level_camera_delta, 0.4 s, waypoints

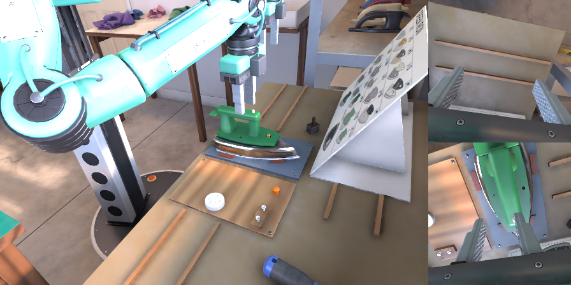R 37 309 570, -1 100 0, 58 0 82, 38. L 129 268 828, -1 100 0, 48 0 88, 91. Base. Camera 1254, -6 58 81, 99 11 0

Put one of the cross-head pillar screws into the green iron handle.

R509499355499558500500 L500500499 B500500500
